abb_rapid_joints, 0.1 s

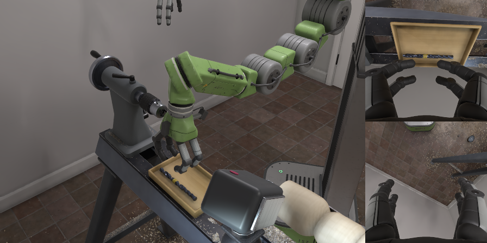R joints -26 106 -11 16 123 144 59, 645 77 1152, 0 0 -100, 0 100 0, 126, tips 18 -74 147, 18 74 147, -18 74 147, -18 -74 147. L joints 59 60 16 43 125 142 32, 417 749 1011, 9 13 -99, -83 56 0, 39, tips 19 27 131, 18 -28 131, -18 -28 131, -18 28 131. Torso joints 648. Camera 169 1419 1649, 26 -77 -58, -96 -29 -4
T_ROB_R: MoveAbsJ [-25.8,105.8,-10.7,15.8,123.2,143.8,59.0], vmax, fine, tool0;
T_ROB_R: g_MoveTo 126.1;
T_ROB_R: Set_thumb [18.4,-73.8,146.7];
T_ROB_R: Set_index [18.4,73.6,146.7];
T_ROB_R: Set_middle [-18.4,73.6,146.7];
T_ROB_R: Set_ring [-18.4,-73.6,146.7];
T_ROB_L: MoveAbsJ [58.9,60.5,15.5,43.0,125.4,141.6,32.2], vmax, fine, tool0;
T_ROB_L: g_MoveTo 38.8;
T_ROB_L: Set_thumb [18.6,27.2,131.0];
T_ROB_L: Set_index [18.4,-27.6,130.9];
T_ROB_L: Set_middle [-18.4,-27.8,131.4];
T_ROB_L: Set_ring [-18.4,27.9,131.1];
Set_torso [648.4];

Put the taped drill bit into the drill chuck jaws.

T_ROB_R: MoveAbsJ [-25.8,105.7,-10.9,16.2,123.0,144.1,58.8], vmax, fine, tool0;
T_ROB_L: MoveAbsJ [58.5,64.6,10.9,39.1,127.4,138.6,34.2], vmax, fine, tool0;
T_ROB_L: g_MoveTo 31.3;
T_ROB_L: Set_thumb [18.5,24.7,130.5];
T_ROB_L: Set_index [18.4,-23.1,130.4];
T_ROB_L: Set_middle [-18.4,-21.9,131.0];
T_ROB_L: Set_ring [-18.4,22.5,130.7];
